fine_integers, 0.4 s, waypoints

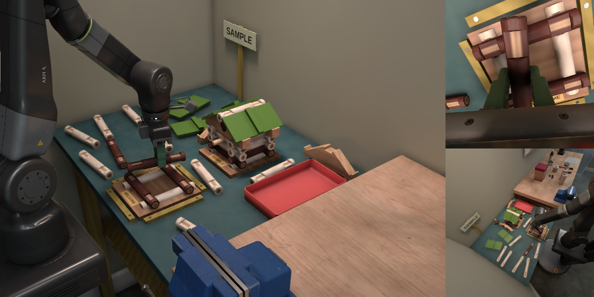R 405 20 84, 0 1 -100, -31 -95 -1, 25. Base. Camera -93 -884 743, 52 67 -52, 79 -62 -1
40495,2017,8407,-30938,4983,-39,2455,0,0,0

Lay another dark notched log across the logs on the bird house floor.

39262,-4396,7807,-31351,1207,-27,0,-50,-80,-10
